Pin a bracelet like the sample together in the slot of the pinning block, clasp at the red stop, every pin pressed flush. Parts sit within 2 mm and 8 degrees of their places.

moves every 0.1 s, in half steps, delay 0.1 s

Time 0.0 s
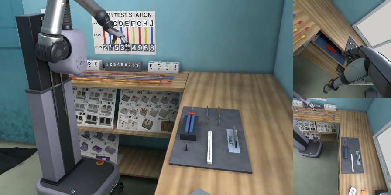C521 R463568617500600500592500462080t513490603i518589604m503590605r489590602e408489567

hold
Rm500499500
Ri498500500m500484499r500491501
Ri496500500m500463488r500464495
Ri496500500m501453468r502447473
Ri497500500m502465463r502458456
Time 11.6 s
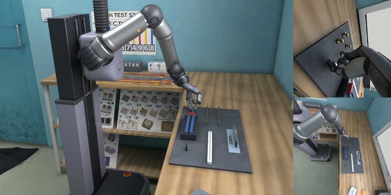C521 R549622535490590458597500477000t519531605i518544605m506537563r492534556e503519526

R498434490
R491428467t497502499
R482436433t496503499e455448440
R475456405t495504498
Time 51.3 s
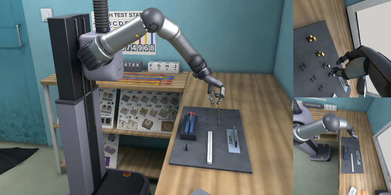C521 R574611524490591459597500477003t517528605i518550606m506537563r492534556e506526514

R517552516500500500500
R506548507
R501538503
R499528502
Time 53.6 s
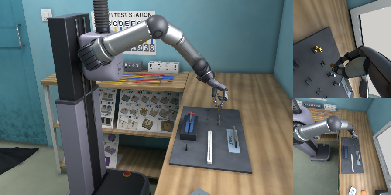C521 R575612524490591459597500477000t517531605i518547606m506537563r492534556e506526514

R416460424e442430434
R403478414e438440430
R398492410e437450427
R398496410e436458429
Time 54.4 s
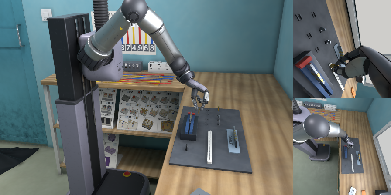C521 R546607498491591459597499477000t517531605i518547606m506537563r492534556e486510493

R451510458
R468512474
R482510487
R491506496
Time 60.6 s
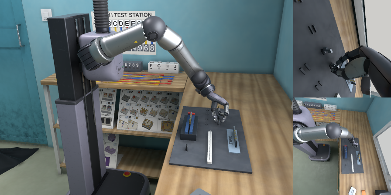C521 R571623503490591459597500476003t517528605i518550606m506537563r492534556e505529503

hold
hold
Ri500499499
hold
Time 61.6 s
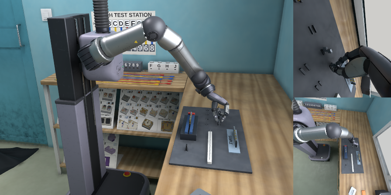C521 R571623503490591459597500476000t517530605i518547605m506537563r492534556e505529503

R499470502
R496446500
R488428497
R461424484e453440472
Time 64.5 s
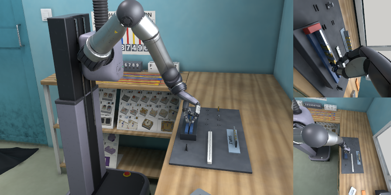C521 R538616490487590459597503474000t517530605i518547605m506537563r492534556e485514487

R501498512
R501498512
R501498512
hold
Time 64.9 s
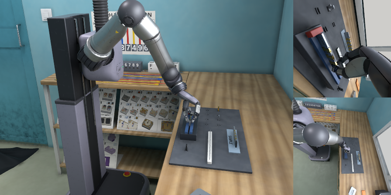C521 R539616491487590459597503474000t517530605i518547605m506537563r492534556e486514488

R502500505
hold
hold
R499500502
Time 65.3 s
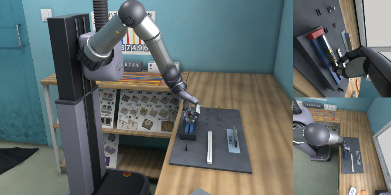C521 R539616492487590459597503474000t517530605i518547605m506537563r492534556e487514488

hold
hold
R499500502t500498500i500503500
hold
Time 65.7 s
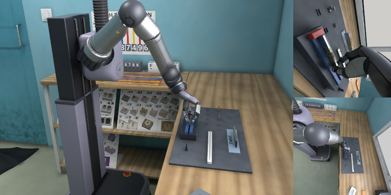C521 R539616492487590459597502474000t517530605i518548605m506537563r492534556e487514488

hold
hold
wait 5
R499484502
R502470505
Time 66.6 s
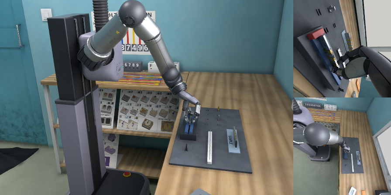C521 R539616492487590459597503474002t517529605i518550605m506537563r492534556e487514488

R518458524501500498500
R539458549e506486529
R563468575499498497500e533498548
R580482594e552512563
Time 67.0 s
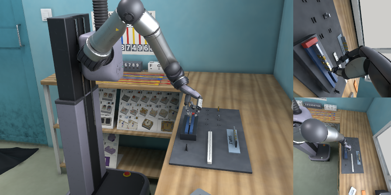C521 R544610497488591460597502474002t517529605i518550605m506537563r492534556e487511492

R588492606e563524573
R592498612
R592498612501498498500
R592500612
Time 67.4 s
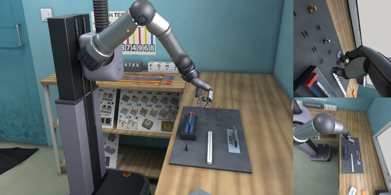C521 R559609514488590459597501475002t517529605i518550605m506537563r492534556e497516505

R589500609
R583502602501498498500e547556570
R575510591e543560564
R564522577e538564557
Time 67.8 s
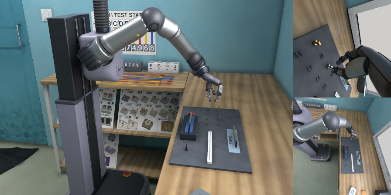C521 R573609530489590459597501476002t517529605i518550605m506537563r492534556e506524517

R548538559501498498500e530562549
R530552540e525558538
R516554523e518548524
R507550510
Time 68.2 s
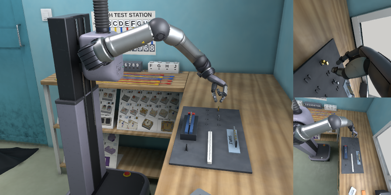C521 R579617538489591459597501476002t517529605i518550605m506537563r492534556e510534523

R501540503
R499530502
hold
hold
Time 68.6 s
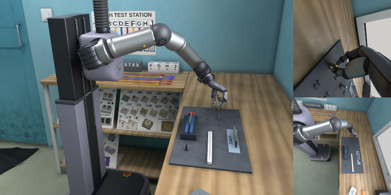C521 R580622538490591459597500476002t517529605i518550605m506537563r492534556e511538525

R498502499
hold
hold
hold
Rt501503500i500497500
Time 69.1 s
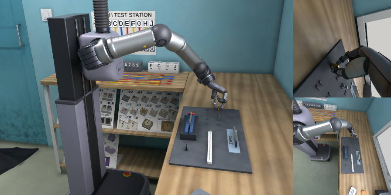C521 R580623538490591459597500476002t517529605i518550605m506537563r492534556e511538525

hold
Rt500502500
hold
hold
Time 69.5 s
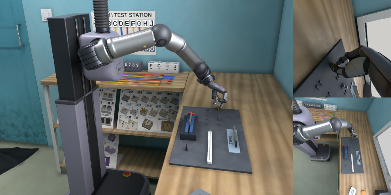C521 R580623538490591459597500476000t518531605i518547605m506537563r492534556e511538525

hold
hold
hold
hold
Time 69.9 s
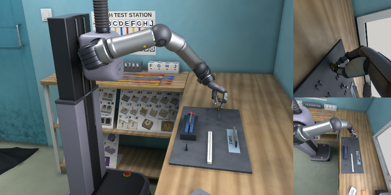C521 R580623538490591459597500476000t517531605i518547605m506537563r492534556e511538525

R499484502
R497466501
R494438495
R485418484
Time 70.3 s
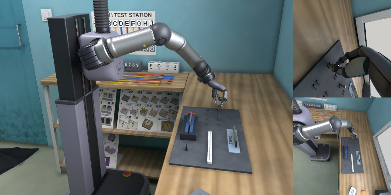C521 R579619538490591459597500476000t517531605i518547605m506537563r492534556e511535524

R464420457e467426452
R439438431e458420433
R422462407e451426420
R413480397e447434419
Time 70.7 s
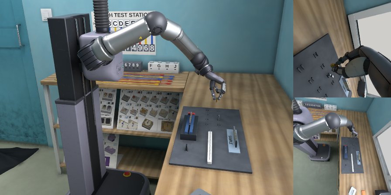C521 R572608529490591459597500477000t517531605i518547605m506537563r492534556e504523515

R410492393e444444420
R408498392e442452421
R407500391e437458421
R407500391e433466421
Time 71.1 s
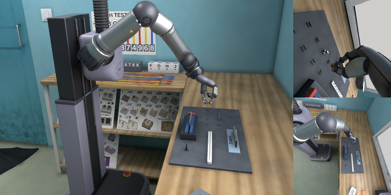C521 R558607511490591459597500477000t517531605i518547605m506537563r492534556e495514502

R411500396e431472425
R415500402e429480428
R426502416
R438506430
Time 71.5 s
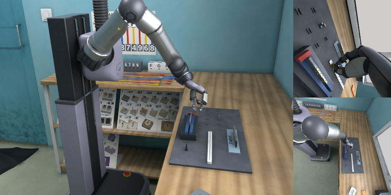C521 R544607495490591459597500477000t517531605i518547605m506537563r492534556e484510490

R455510449
R469512466
R484510482
hold
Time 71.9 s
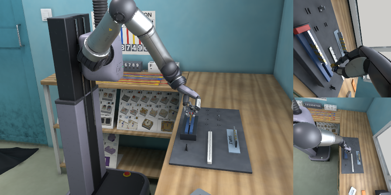C521 R538609488490591459597500477000t517531605i518547605m506537563r492534556e479510485

R496502498
hold
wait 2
R501506503
R502512501
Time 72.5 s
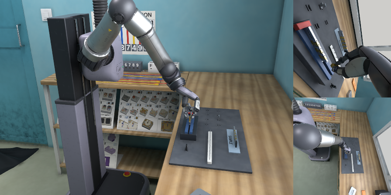C521 R538610487490591459597500476000t517531605i518547605m506537563r492534556e479511485

R500520500
R500524500
R499524502
R499522502
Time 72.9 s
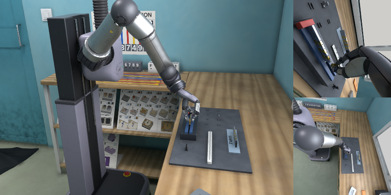C521 R538614487490591459597500476000t517531605i518547605m506537563r492534556e481513484

R500516504
R500510504
R502504505
R501502507
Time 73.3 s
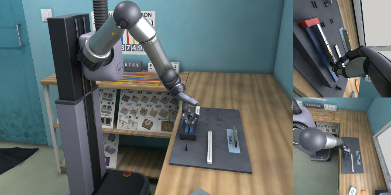C521 R538616487490591459597500476000t517531605i518547605m506537563r492534556e483515484

R502500510
R501500512
R501500512
R501500512
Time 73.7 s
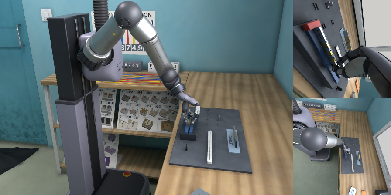C521 R538616488490591459597500476000t517531605i518547605m506537563r492534556e484515485

hold
hold
hold
hold
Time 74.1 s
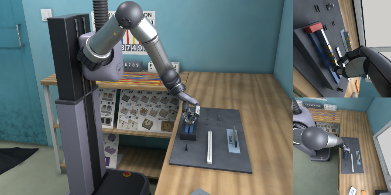C521 R538616489490591459597500476000t517531605i518547605m506537563r492534556e484515485

hold
hold
hold
R499500502t500497500i500503500
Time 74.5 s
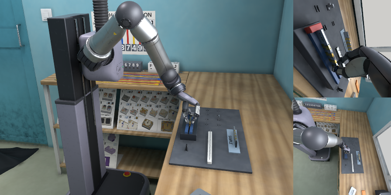C521 R538616489490591459597500476000t517531605i518547605m506537563r492534556e484515485

hold
Ri500502500
hold
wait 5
R501484503
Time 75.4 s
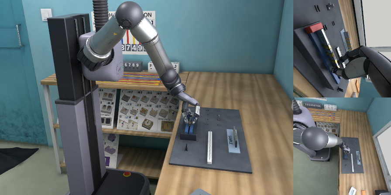C521 R538616489490591459597500476002t517528605i518550605m506537563r492534556e484515485

R503470503
R519460515
R539458531
R566466552
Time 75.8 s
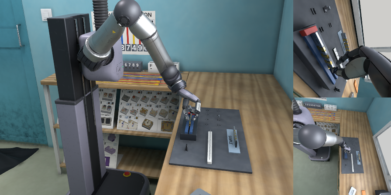C521 R541611491490591459597500476002t517528605i518550605m506537563r492534556e483512487

R587480569
R601490577
R606496581
R601500577e563540560
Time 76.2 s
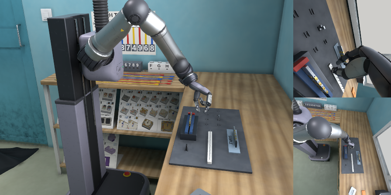C521 R556609501489591459597501476002t517528605i518550605m506537563r492534556e493514497

R594504574e559546553
R583514564e554550546
R570526554
R549542538
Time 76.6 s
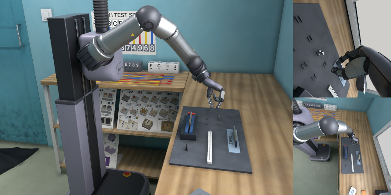C521 R570611512489591459597501476002t517528605i518550605m506537563r492534556e502522506

R529550524
R512552512
R505546504
R501536503
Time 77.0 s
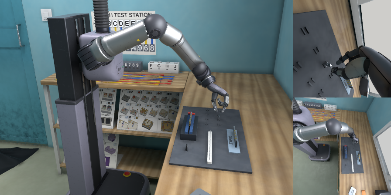C521 R574619515490591459597501476002t517528605i518550605m506537563r492534556e506529509

R499526502
R499514502
hold
hold
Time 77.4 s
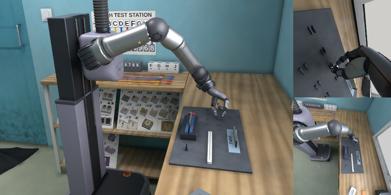C521 R574622515490591459597500476002t517528605i518550605m506537563r492534556e507531510

hold
Rt500503500i500497500
hold
hold
hold
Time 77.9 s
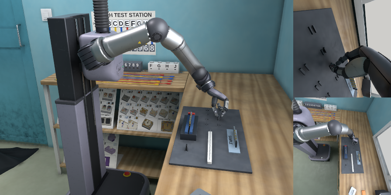C521 R574623515490591459597500476000t517530605i518547605m506537563r492534556e507531510

hold
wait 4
R499486502
R499470502
R496444498e482468487
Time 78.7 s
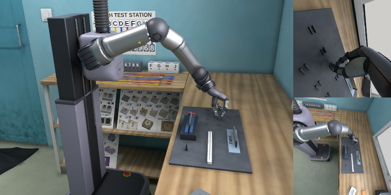C521 R574622515490591459597500476000t517530605i518547605m506537563r492534556e507530510

R488426492e472454479
R466422473e459440466
R440432453e445432453
R417456436e436436442
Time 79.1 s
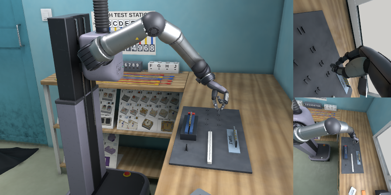C521 R571611513490591459597500476000t517530605i518547605m506537563r492534556e501521505

R404476426e432446436
R398490420e431456434
R399496419e430464433
R401498422e430472437
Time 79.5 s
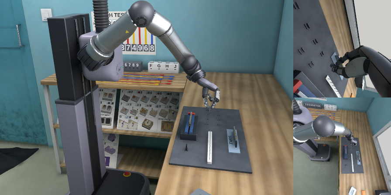C521 R557607500490591459597500477000t517530605i518547605m506537563r492534556e490513495

R408500427e431480440
R421504437
R435506450
R452510465
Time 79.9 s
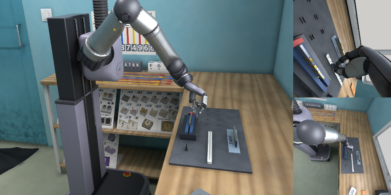C521 R542607489490591459597500477000t517530605i518547605m506537563r492534556e480510486

R469512477
hold
R493506497
hold
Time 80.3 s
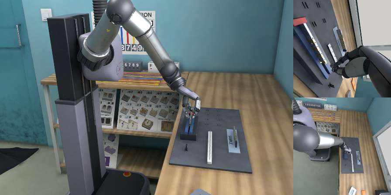C521 R537609485490591459597500477000t517530605i518547605m506537563r492534556e477511483

hold
hold
R499504502
R499512502
R499520502
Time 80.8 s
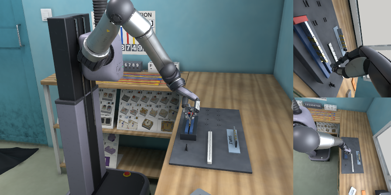C521 R537610485490591459597500476000t517530605i518547605m506537563r492534556e478511483

R499526502
R501524503
R499522502
R501514503
